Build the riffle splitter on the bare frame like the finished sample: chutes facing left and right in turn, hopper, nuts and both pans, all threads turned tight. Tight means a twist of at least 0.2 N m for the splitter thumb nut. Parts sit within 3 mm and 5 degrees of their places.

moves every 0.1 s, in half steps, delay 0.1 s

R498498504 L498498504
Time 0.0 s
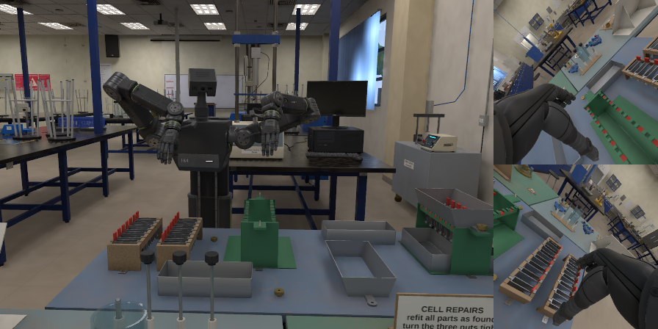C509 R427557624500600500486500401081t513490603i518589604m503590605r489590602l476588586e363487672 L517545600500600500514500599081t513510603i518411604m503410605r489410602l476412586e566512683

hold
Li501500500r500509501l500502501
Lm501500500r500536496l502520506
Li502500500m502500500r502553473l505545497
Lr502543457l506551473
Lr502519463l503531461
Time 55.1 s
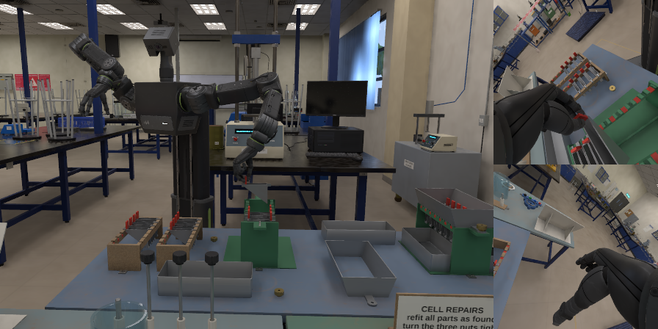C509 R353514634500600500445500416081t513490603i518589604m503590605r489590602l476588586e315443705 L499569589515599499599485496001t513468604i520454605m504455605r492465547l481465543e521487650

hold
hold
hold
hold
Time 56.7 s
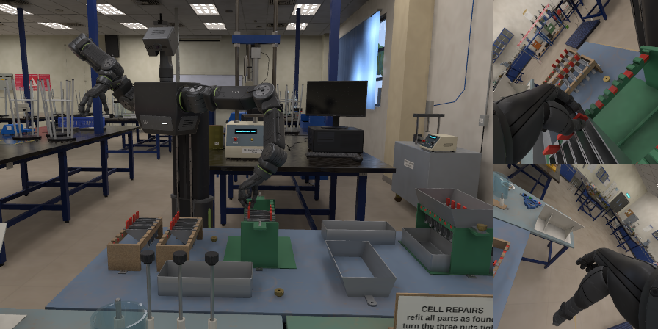C509 R353514634500600500445500416081t513490603i518589604m503590605r489590602l476588586e315443705 L502592587505600494599494488003t513470605i520453606m505454605r492464547l481465543e517498639

Lt500502500i500498500m500497500
Lt500505500i500494500m500494500r500500501l500500501
Lt500505500i500494500m500493500r500500503
Lr500501503l501502504
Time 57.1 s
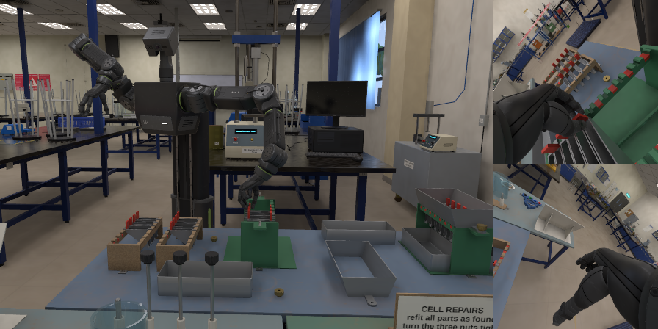C509 R353514634500600500445500416081t513490603i518589604m503590605r489590602l476588586e315443705 L502592587505600495599494488009t512472605i520450606m505451605r492465547l481465543e517498639

Lr500501505l501502505
Lm501499500
L499486502r500500504
L498466504r500500502l500500501
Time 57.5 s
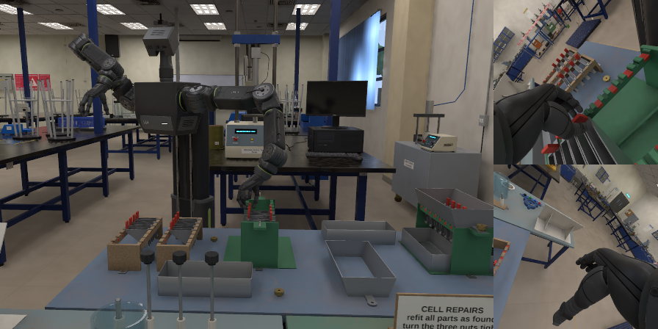C509 R353514634500600500445500416081t513490603i518589604m503590605r489590602l476588586e315443705 L502592587505600495599494488018t512476605i520446606m505445605r492466553l482467548e517498639

L489446503r500500502l500500501
L472438505l500500501
L436448504501498498500l500500501
L392470506
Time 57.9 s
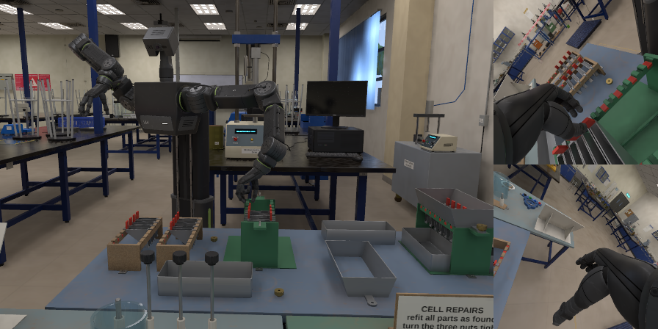C509 R353514634500600500445500416081t513490603i518589604m503590605r489590602l476588586e315443705 L500585587506600494599494488018t512476605i520446606m506445605r492466555l482467549e519495643

L355490504502496496500
L334502504
L324508505502496496500
L322510506501496498500
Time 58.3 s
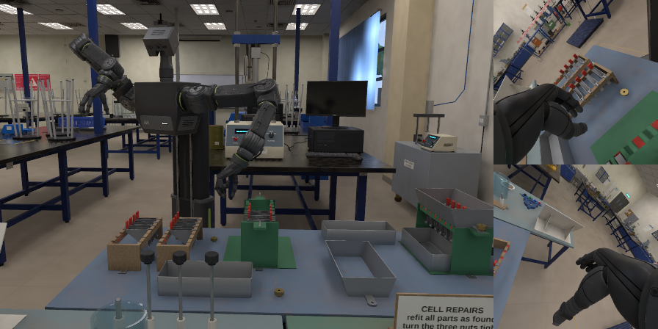C509 R353514634500600500445500416081t513490603i518589604m503590605r489590602l476588586e315443705 L479582587508600496599492490018t512476605i520446606m506445605r492466555l482467550e518494641

L321514508501496498500
L323518509501496498500
L323522507501496498500
L323524507501496498500
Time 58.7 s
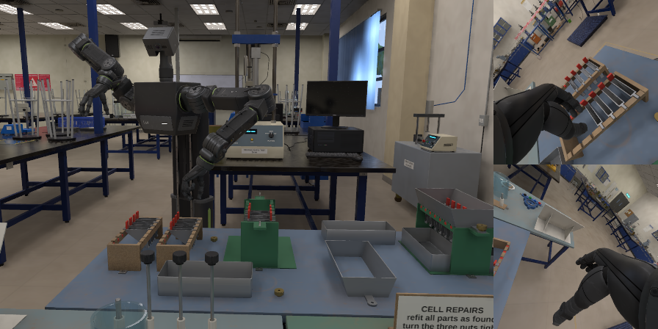C509 R353514634500600500445500416081t513490603i518589604m503590605r489590602l476588586e315443705 L449585588510599497599489492018t512476605i520446606m506445605r492466555l482467550e512500630

L322528506501496498500e406570413
L322532506499496497500e389570415
L326536506499496497500
L333540506500496496500
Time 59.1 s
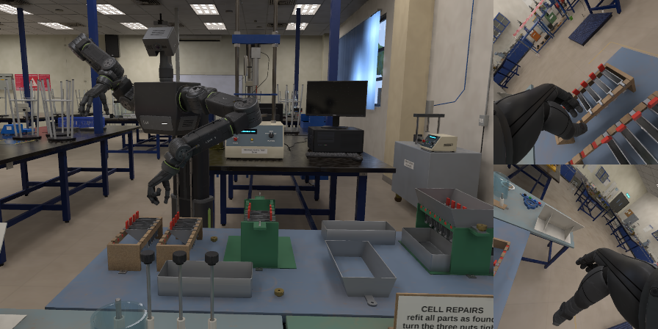C509 R353514634500600500445500416081t513490603i518589604m503590605r489590602l476588586e315443705 L419590588512599498599488494018t512476605i520446606m506445605r492466555l482467550e497513615

L358552506499496497500
L400574505
L443586505500498500500
L476580503
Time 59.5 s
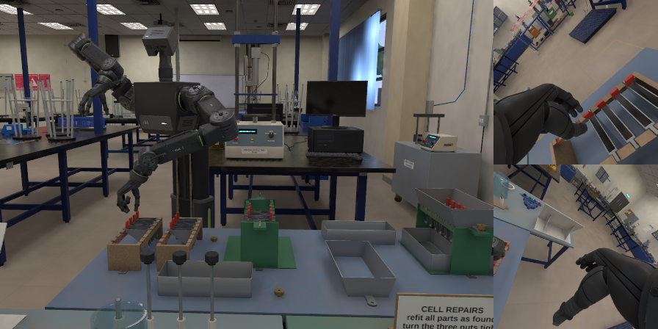C509 R352514634500600500445500416081t513490603i518589604m503590605r489590602l476588586e315443705 L394598588514599499599486496018t512476605i520446606m506445605r492466555l482467550e477524606

L494558503
L502532501
hold
hold
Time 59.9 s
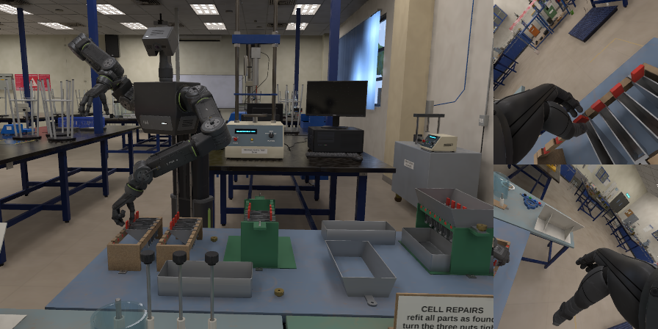C509 R353514634500600500445500416081t513490603i518589604m503590605r489590602l476588586e315443705 L391609589514599500599486496018t512476605i520446606m506445605r492466555l482467550e471530606

L501500503
hold
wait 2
Lt500493500i500506500m500506500
L501500503
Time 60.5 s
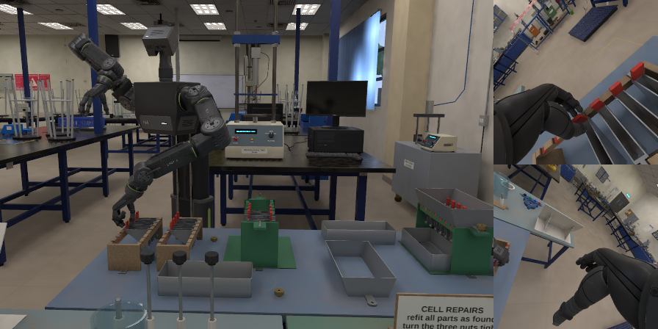C509 R353514634500600500445500416081t513490603i518589604m503590605r489590602l476588586e315443705 L391610589514599499599486496017t512476605i520446606m506446605r492466555l482467550e471530606

Lt500493500i500507500m500506500
Lt500494500i500507500m500506500
Lt500494500i500507500m500506500
Lt500497499i499503499m500502499
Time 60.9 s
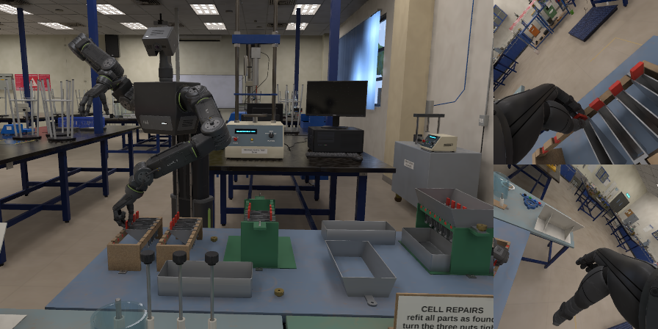C509 R353514634500600500445500416081t513490603i518589604m503590605r489590602l476588586e315443705 L391610589514599499599486496003t512469606i521453607m506453606r492466555l482467550e471530606

Lt501490496i498505497m499503497r500500499
L502498501t502483493i498506497m499505496r500500497l500500498
L502480501t503479491i498507496m499506496l501500498
L499456502m500505498
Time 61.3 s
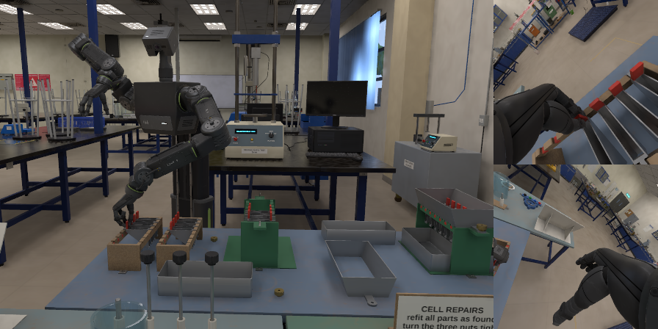C509 R353514634500600500445500416081t513490603i518589604m503590605r489590602l476588586e315443705 L391610589514599499599486496001t512469605i520455606m505455604r492466554l482467549e471530606

L499412502t502481492i498508496r500500498l501500498e519460490
L501378503500498500500i498509496r500500498e529442488
L511356501501492498500t502483493i498510496m499507497r500500498l500500498
L526356498504480497500
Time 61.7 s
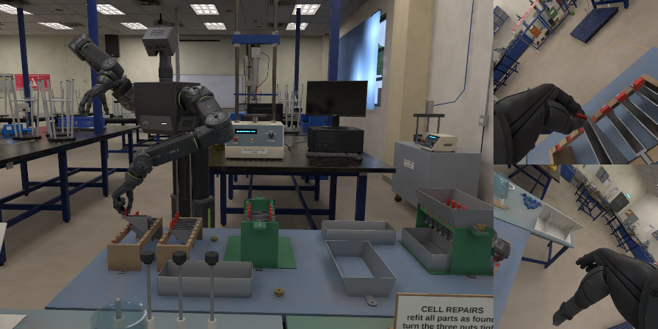C509 R353514634500600500445500416081t513490603i518589604m503590605r489590602l476588586e315443705 L392595588514599499599486497001t512467604i520454606m506453605r492466551l483467546e475524605

L559380487507456492500r500500498l500500498
L594410478510432490500
L627438471512410486500
L646454470514396487500r500499498l500499499
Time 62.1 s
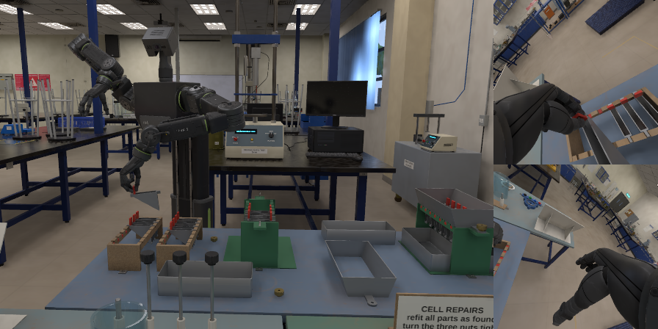C509 R353514634500600500445500416081t513490603i518589604m503590605r489590602l476588586e315443705 L402576586517598507596482523001t512467604i520454606m505453605r492466549l482467544e485514607

L657464473512390486500
L661468480510386485500
L662470485508386486500
L664472491507386488500r499499499l500499499
